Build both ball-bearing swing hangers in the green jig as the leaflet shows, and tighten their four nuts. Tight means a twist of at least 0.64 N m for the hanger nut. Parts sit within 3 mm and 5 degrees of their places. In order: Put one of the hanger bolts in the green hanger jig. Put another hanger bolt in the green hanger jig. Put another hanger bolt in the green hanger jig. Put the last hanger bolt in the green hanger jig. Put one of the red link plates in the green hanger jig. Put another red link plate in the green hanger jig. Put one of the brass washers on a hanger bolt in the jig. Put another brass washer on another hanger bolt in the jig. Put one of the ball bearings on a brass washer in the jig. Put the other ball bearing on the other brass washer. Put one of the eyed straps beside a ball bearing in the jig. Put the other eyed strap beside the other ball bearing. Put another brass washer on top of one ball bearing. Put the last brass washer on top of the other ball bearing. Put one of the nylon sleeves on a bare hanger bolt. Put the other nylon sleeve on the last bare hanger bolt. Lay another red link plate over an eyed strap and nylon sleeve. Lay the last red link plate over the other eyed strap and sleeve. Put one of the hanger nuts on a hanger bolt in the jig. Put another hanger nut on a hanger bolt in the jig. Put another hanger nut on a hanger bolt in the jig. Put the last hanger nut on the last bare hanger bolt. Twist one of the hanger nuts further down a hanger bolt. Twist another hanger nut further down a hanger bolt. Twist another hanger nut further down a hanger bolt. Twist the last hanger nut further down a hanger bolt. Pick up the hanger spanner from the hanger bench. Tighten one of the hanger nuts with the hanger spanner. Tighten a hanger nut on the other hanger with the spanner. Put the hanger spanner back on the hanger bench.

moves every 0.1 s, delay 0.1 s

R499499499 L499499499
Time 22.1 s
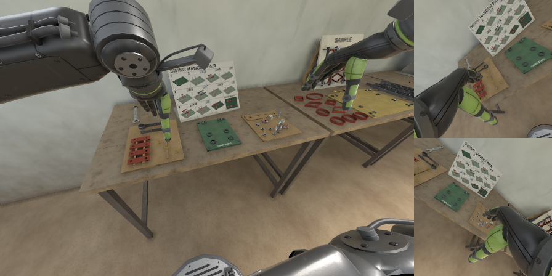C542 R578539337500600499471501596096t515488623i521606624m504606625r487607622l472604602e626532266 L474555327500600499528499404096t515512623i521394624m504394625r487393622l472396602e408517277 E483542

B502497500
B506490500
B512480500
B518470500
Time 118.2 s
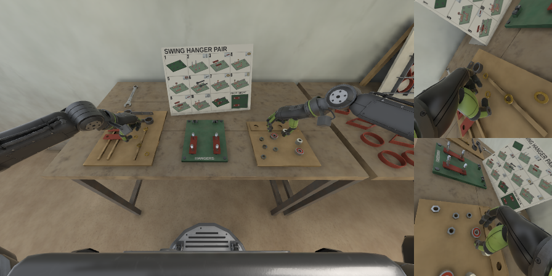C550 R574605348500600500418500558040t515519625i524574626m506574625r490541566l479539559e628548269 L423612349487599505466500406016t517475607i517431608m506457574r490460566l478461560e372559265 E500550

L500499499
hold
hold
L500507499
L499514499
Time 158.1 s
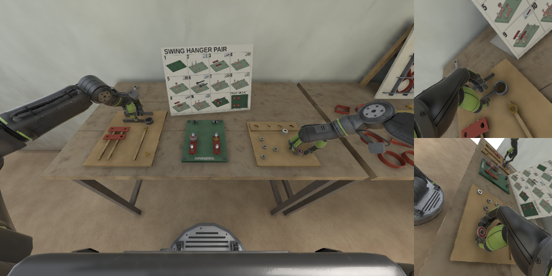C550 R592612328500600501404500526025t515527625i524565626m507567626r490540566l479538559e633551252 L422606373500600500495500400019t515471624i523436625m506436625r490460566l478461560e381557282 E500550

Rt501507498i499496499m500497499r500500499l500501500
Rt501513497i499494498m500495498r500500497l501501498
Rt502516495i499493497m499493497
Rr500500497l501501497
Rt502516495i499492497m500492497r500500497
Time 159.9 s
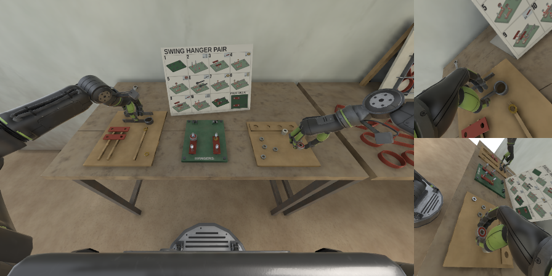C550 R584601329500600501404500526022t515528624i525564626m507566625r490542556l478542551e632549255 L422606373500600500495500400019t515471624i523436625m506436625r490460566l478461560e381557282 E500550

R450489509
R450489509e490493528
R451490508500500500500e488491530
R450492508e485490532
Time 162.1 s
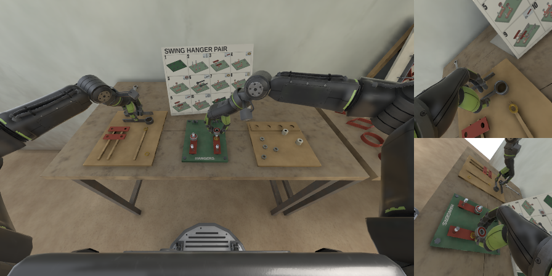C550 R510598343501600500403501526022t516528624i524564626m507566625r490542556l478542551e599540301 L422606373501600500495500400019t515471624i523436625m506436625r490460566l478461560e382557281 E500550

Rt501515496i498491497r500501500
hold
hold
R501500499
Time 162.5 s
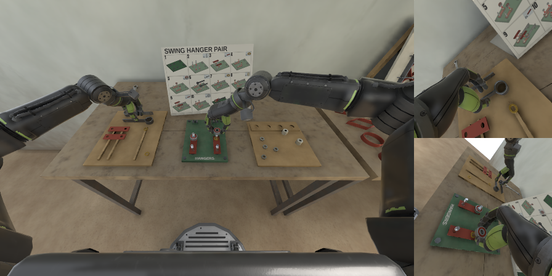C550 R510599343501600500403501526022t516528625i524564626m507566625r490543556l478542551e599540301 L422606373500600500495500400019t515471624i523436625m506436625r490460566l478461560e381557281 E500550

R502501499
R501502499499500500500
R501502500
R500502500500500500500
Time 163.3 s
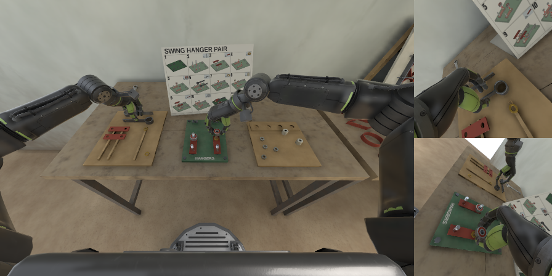C550 R510601343501600499403501526022t516528625i524564626m507566625r490543556l478542551e599542301 L422606373501600500495500400019t515471624i523436625m506436625r490460566l478461560e382557281 E500550

hold
R501499499
hold
R501500499
R501504499
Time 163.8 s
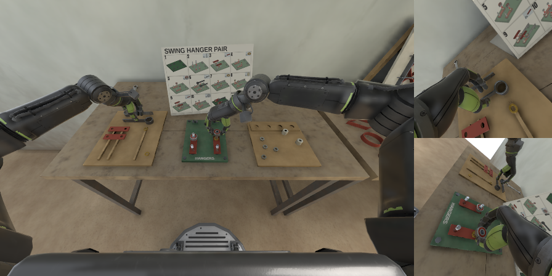C550 R510601343501600499403501526022t514528624i524564626m507566625r490543556l478542551e599542301 L422606373501600500495500400019t515471624i523436625m506436625r490460566l478461560e382557281 E500550

R501509499
R501511499
R501511499
R501509499
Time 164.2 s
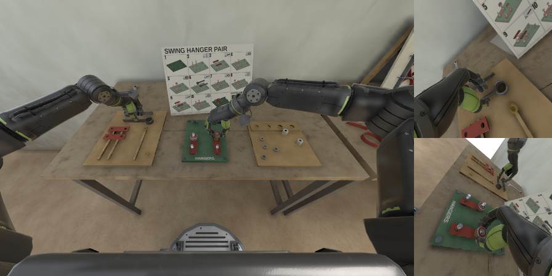C550 R511605343501600499403501526022t514528624i524564626m507566625r490543556l478542551e599544302 L422606373501600500495500400019t515471624i523436625m506436625r490460566l478461560e382557281 E500550

R501507499
hold
hold
hold
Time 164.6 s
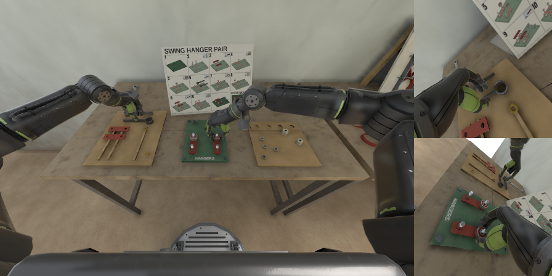C550 R511608343501600499403501526022t514528624i524564626m507566625r490543556l478542551e599545302 L422606373501600500495500400019t515471624i523436625m506436625r490460566l478461560e382557281 E500550

Rt501508498i499496499m500496499
Rt501500500i500499500m500499500
Rt500498500i500502500m500502500
Rt500496500i500504500m500504500
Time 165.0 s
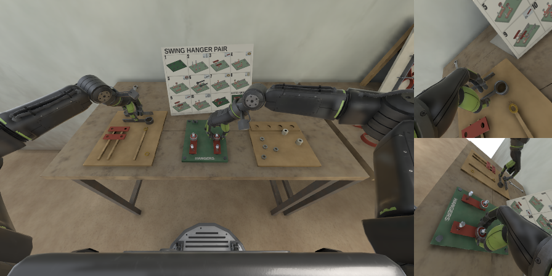C550 R511608343501600499403501526024t515527625i524564626m507567626r490543556l478542551e599545302 L422606373501600500495500400019t515471624i523436625m506436625r490460566l478461560e382557281 E500550

Rt500493500i500509500m500508500r500499502l500499501
Ri500509500m500507500r500496503l500500503
Rt500497500i500505500m500503500r500499505l500499503
Rr500499503l501497504
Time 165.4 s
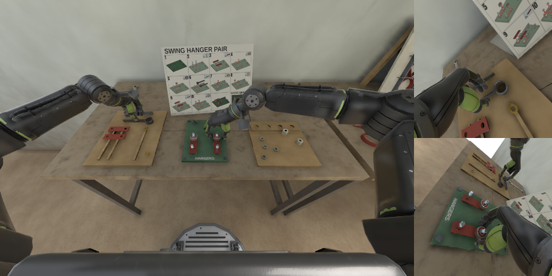C550 R511608343501600499403501526038t515520625i524573626m507574626r490541558l478541553e599545302 L422606373500600500495500400019t515471624i523436625m506436625r490460566l478461560e381557281 E500550

R500492499r500501505l501498505
R500479499m500499500r500499505l500500503e500489499
R505471499500502500500t501504499i500497499m500498499r500499505l500500503e503484496
R512471499500504500500t501509499i499495499m500496499r500500501l500500501e510485491
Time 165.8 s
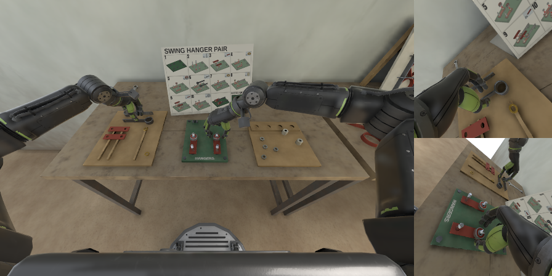C550 R511602343501600499404501526038t515520625i524573626m507573626r490540564l478540558e600541301 L422606373501600500495500400019t515471624i523436625m506436625r490460566l478461560e381557281 E500550

R526479498500508500500t500504500i500498500m500498500r500500501l501499502e518489485
R541487497500514500500t500507499i500497500m500497500r500500499l501500499
R552495497500518500500t500497500i500501500m500500501r500500501l501500501
R555498496500518500500t500497500
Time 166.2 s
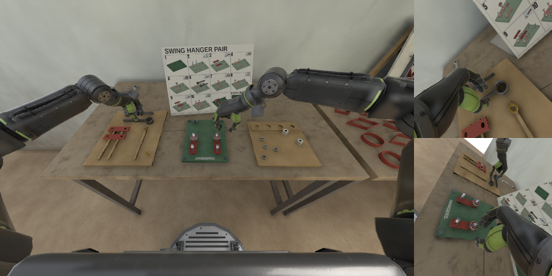C550 R524595342501600499409501542027t515528624i524569625m507570625r490540565l479539559e612538291 L423606373501600500495500400019t515471624i523436625m506436625r490460566l478461560e382557281 E500550

R555498496500518500500i500501500m500501500l500500501
R553499497500518500500e527502464
R553501497500518499500e524503464
R553502497500518499500e521508465
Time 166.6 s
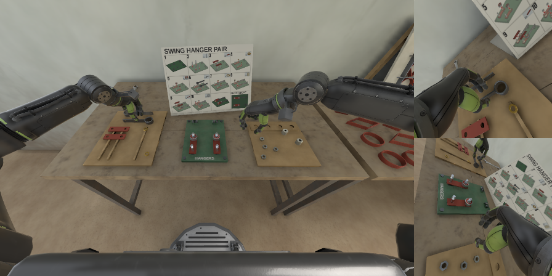C550 R551595341501600499427501568031t515524624i524570625m507571625r490540566l479539560e624540274 L422606373500600500495500400019t515471624i523436625m506436625r490460566l478461560e381557282 E500550

R553503497500518500500e518509465
R554504497500518500500
R553505497500518499500
R553506497500519499500
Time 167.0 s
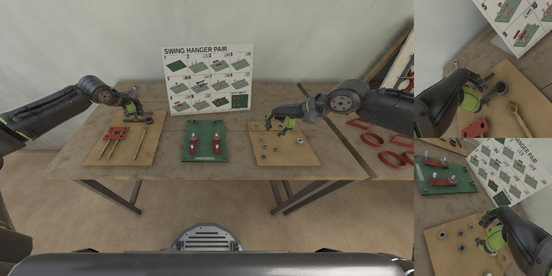C550 R574597340501600499448501585032t515524624i524570625m507571625r490540566l479539560e631545259 L422606373500600500495500400019t515471624i523436625m506436625r490460566l478461560e381557282 E500550

R552507497500518500500
R550507497501517500500
R540510498500514499500
R524514498500509499500
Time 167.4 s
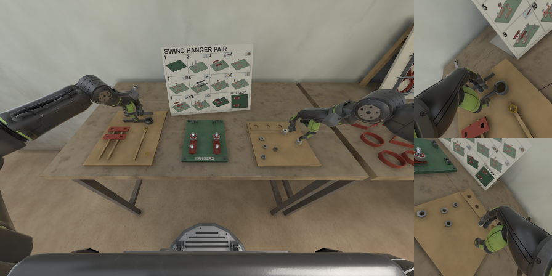C550 R595601340500600499471501596032t515524624i524570625m507571625r490540566l479539560e634549248 L422605373500600500495500400019t515471624i523436625m506436625r490460566l478461560e381557282 E500550

R511513499
hold
hold
hold
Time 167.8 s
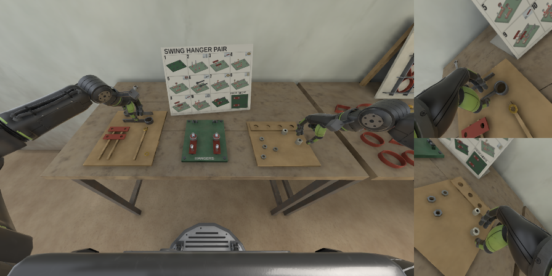C550 R598605339501600499474501597032t515524624i524570625m507571625r490540566l479539560e634550247 L422606373500600500495500400019t515471624i523436625m506436625r490460566l478461560e381557282 E500550

hold
R500499499500501500500
L500500499
R500499499500500500500 L502505500500498500500
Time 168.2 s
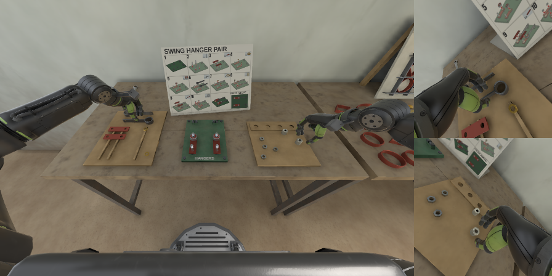C550 R598605339501600499475501597032t515524624i524570625m507571625r490540566l479539560e634550247 L422606373500600500496500400019t515471624i523436625m506436625r490460566l478461560e381557282 E500550

L504511500
L503513500500499501500
L501511499
L500506499500499500500
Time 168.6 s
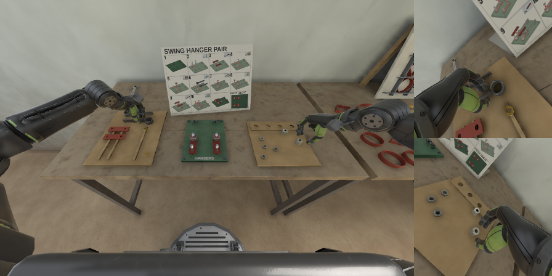C550 R598605339501600499475501597032t515524624i524570625m507571625r490540566l479539560e634550246 L424611373500600500498500400019t515471624i523436625m506436625r490460566l478461560e382559283 E500550

hold
hold
Lt500494500i500505500m500504500
hold
Li500505500m500504500
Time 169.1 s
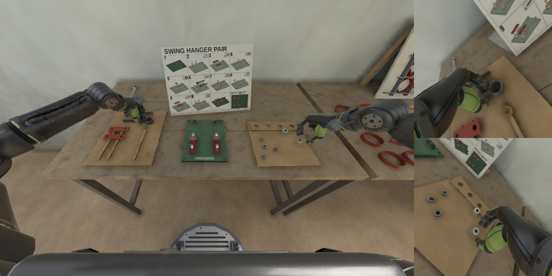C550 R598605339501600499475501597032t515524624i524570625m507571625r490540566l479539560e634550247 L424612373500600499498499400015t515468625i523438625m506438625r490460566l478461560e382559283 E500550

Lt500495500i500505500m500504500
Lt500495500i500505500m500504500
Lt500495500i500505500m500504500
Lt500495500i500502500m500504500
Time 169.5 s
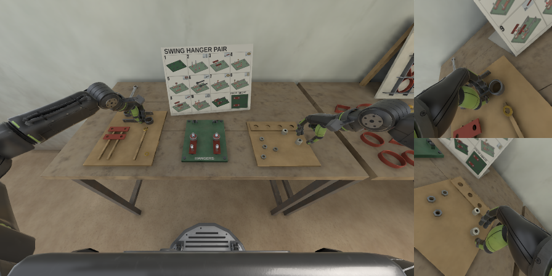C550 R598605339501600499475501597032t515524624i524570625m507571625r490540566l479539560e634550247 L424612373500600499498499400003t515462625i524444626m506443625r490460566l478461560e382559283 E500550

Lt500498500i500500499m500504501
Lt500500499m500502500
Lt502482493i498510496m499507496r500500499l501500499
Lt504467483i496517493m499514491r500500497l501500497
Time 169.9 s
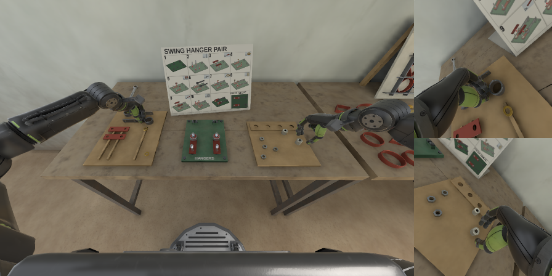C550 R598605339501600499475501597032t515524624i524570625m507571625r490540566l479539560e634550247 L424611373500600500498500400002t515461625i524444625m506445626r490460566l478461560e382559283 E500550

Lt506457474i495522490m498519487
Lr500500497
Li497522490r500500497l501500497
Li495521490
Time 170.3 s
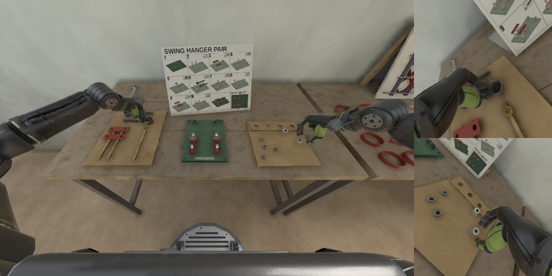C550 R598605339501600499475501597032t515524624i524570625m507571625r490540566l479539560e634550247 L424612373500600500498500400000t515459624i524447625m507446625r490460562l479461556e382559283 E500550

L500498499r500500497
L499496499t507459475r500500497l500500498
L499491499
L500487499
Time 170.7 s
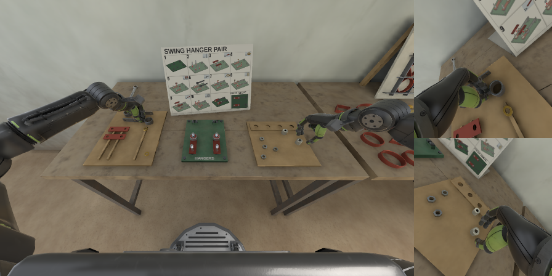C550 R598605339501600499475501597032t515524624i524570625m507571625r490540566l479539560e634550246 L424610373500600499498499400000t515459624i524447625m507446625r491460559l479461553e382558283 E500550

L500490499r499499498l500499498
hold
hold
hold
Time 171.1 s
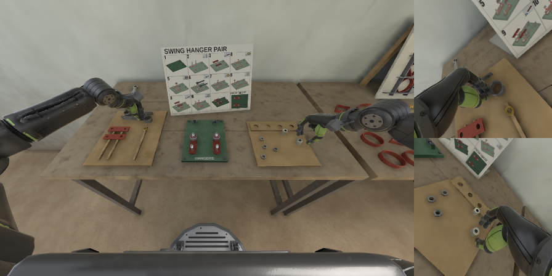C550 R598605339501600499475501597032t515524624i524570625m507571625r490540566l479539560e634550246 L424608373500600499498499400000t515459624i524447625m507446625r490459557l479460552e382558283 E500550

L504484499500502500500r500499499l500499499
L511472497500506500500
L526474493500513500500
L540484489499520500500
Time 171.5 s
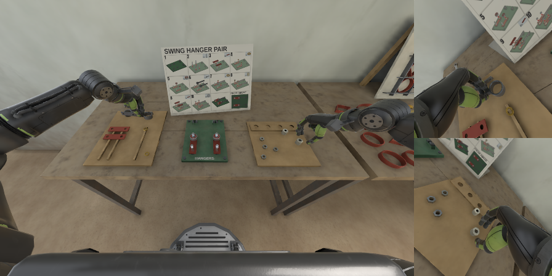C550 R598605339501600499475501597032t515524624i524570625m507571625r490540566l479539560e634550247 L429600372500600499488499401000t515459624i524447625m507446625r490458556l478459551e383555284 E500550

L548488488499523499500i495521489r500498499l500499500e509495512
L549489488500524499500e511495514
Re500498501 L548491488500524499500e511498515
R499498499 L548492488500524499500
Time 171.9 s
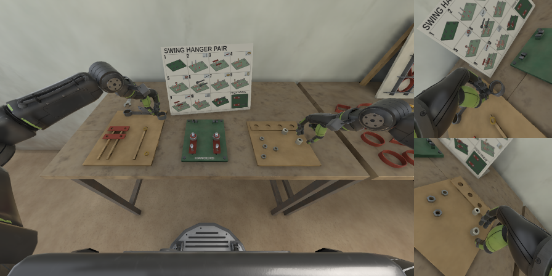C550 R598604339501600499475501597032t515524624i524570625m507571625r490540566l479539560e634550246 L453595366500600499450499413000t515458624i523446625m507446625r490457556l478458551e387554289 E500550

L548492488500524499500
L548494488500524499500
L549495488500524499500
L548496488499523499500
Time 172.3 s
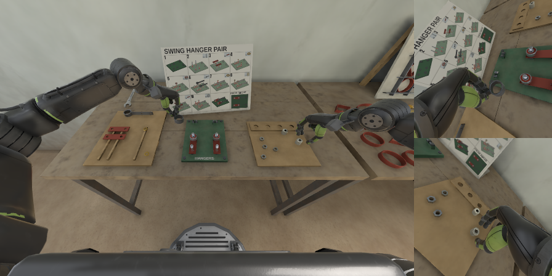C550 R598605339501600499475501597032t515524624i524570625m507571625r490540566l479539560e634549246 L472593362501600498425499434000t515458624i523446625m507446625r490457556l478458551e396555298 E500550

L548497488499524499500e528502520
L548497489500524498500e531501520
L548498489501524498500
L547500488500523499500
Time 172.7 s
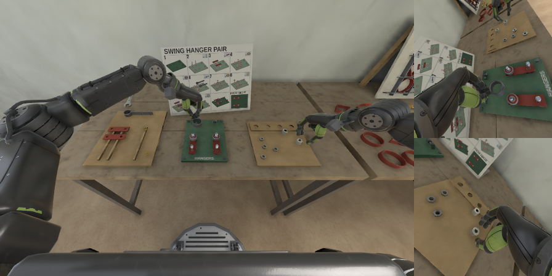C550 R598605339501600499475501597032t515524624i524570625m507571625r490540566l479539560e634549246 L494593357502600498406501465000t515458624i523446625m507446625r490457556l478458551e409556306 E500550

L543501489500521499500
L536501491501518498500
L523507494501512499500
L512515496500506499500
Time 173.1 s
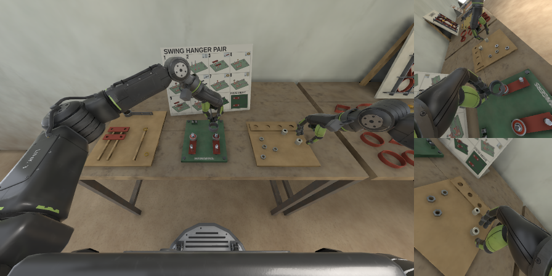C550 R598605339501600499475501597032t515524624i524570625m507571625r490540566l479539560e633549246 L510596353502600497400502492000t515458624i523446625m507446625r490457556l478458551e423559312 E500550

L503519498500502499500
L500519499e500507499
L499511499500500500500e501503500
hold
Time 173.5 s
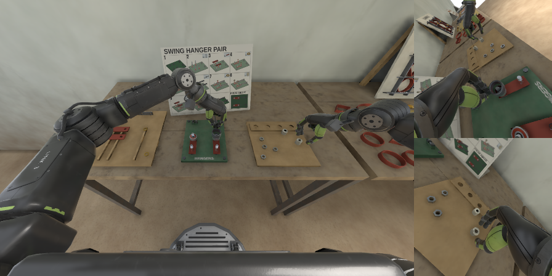C550 R598605339501600499475501597032t515524624i524570625m507571625r490540566l479539560e634549246 L511603352503600497400502493000t515458624i523446625m507446625r490457556l478458551e424562311 E500550

hold
hold
L500500500501502500500
L500501500502503499500
L500502499501502499500t507460476i496522488m497519488
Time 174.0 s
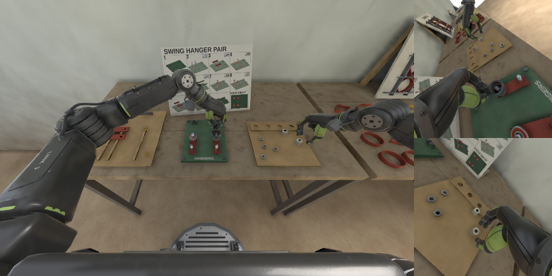C550 R598605339501600499475501597032t515524624i524570625m507571625r490540566l479539560e634549246 L511603353503600498400503496000t515458624i523446625m507446625r490457556l478458551e424563311 E500550

L499502499
L500501499
L500501500
L499501499
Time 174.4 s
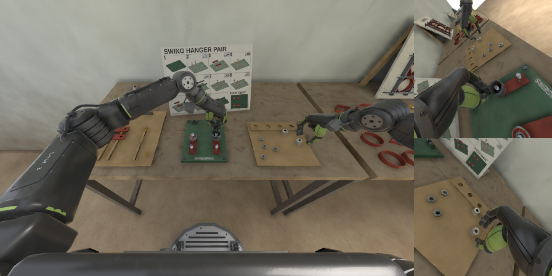C550 R598605339501600499475501597032t515524624i524570625m507571625r490540566l479539560e634549246 L511604353503600498400503496000t515459624i523447625m507446625r490457556l478458551e425564311 E500550

L499501499
hold
L499499499
hold
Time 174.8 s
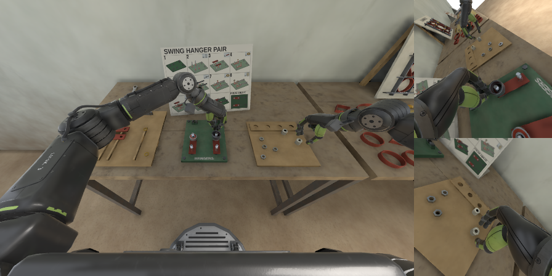C550 R598605339501600499475501597032t515524624i524570625m507571625r490540566l479539560e634549246 L511605353503600498400503496000t515459624i523447625m507446625r490457556l478458551e425564311 E500550

L499499499
hold
L499502499
L499505499
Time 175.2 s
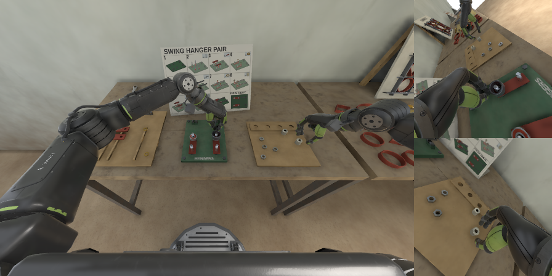C550 R598605339501600499475501597032t515524624i524570625m507571625r490540566l479539560e634549246 L511606353503600498400503496000t515459624i523447625m507446625r490457556l478458551e425565311 E500550

L499506499
L499505499
L499503499
hold
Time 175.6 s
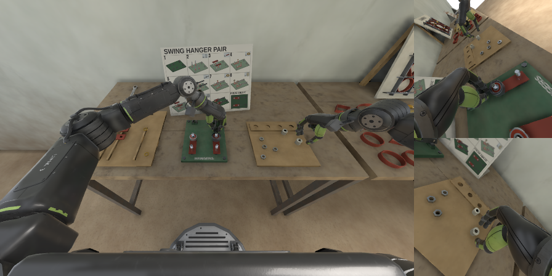C550 R598605339501600499475501597032t515524624i524570625m507571625r490540566l479539560e634549246 L511608353503600498400503496000t515459624i523447625m507446625r490457556l478458551e425566311 E500550

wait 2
Lt505469484i497517492m498515491
Lt502489496i499506498m499505498
Lt500501500i501499500m500499500
Lt501503500i502497500m501497500
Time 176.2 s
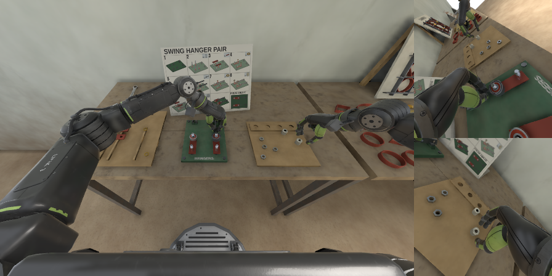C550 R598605339501600499475501597032t515524624i524570625m507571625r490540566l479539560e634549246 L511608353503600498400503496000t515460624i522446625m506445625r490457556l478458551e425566311 E500550

Lt500504500i501495500m501495500
Lt500509500i500491500m500492500r500502504l500502504
Li501494500m499494500l500501503
Lt500505500i501497500m499498500r500502507l501502506
